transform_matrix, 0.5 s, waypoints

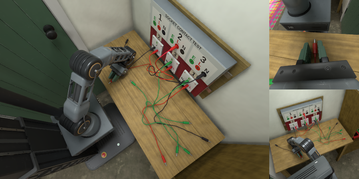R 344 148 784, -85 -19 -49, -22 97 1, 23. Base. Camera 294 -270 1541, 15 33 -93, 82 -56 -7
matrix: -0.480 -0.224 -0.848 0.344 -0.115 0.975 -0.192 0.148 0.870 0.006 -0.494 0.784; gripper: 0.023
base: 0.000 0.000 0.000

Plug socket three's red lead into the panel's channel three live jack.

matrix: -0.482 -0.224 -0.847 0.344 -0.116 0.974 -0.192 0.148 0.868 0.006 -0.496 0.780; gripper: 0.000
